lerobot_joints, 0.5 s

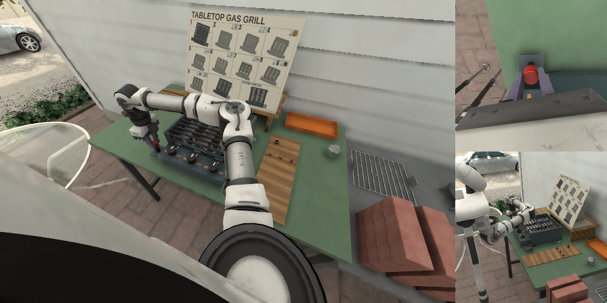R joints -20 95 -90 82 -85 91 1, 529 513 934, 0 0 -100, 98 19 0, 28. Torso joints 638. Base. Head 24 50. Camera 240 31 1425, 59 26 -77, 41 -91 0
{"j1.pos": -19.6, "j2.pos": 95.2, "j3.pos": -90.2, "j4.pos": 81.7, "j5.pos": -84.8, "j6.pos": 90.6, "j7.pos": 0.5, "grip.pos": 26, "t1.pos": 637.7, "forward.pos": 0.0, "left.pos": 0.0, "turn_left.pos": 0.0, "pan.pos": 23.9, "tilt.pos": 50.0}

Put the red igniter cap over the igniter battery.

{"j1.pos": -19.7, "j2.pos": 95.8, "j3.pos": -91.6, "j4.pos": 81.5, "j5.pos": -84.0, "j6.pos": 89.3, "j7.pos": 69.5, "grip.pos": 0, "t1.pos": 638.1, "forward.pos": 0.0, "left.pos": 0.2, "turn_left.pos": 0.0, "pan.pos": 23.9, "tilt.pos": 50.0}
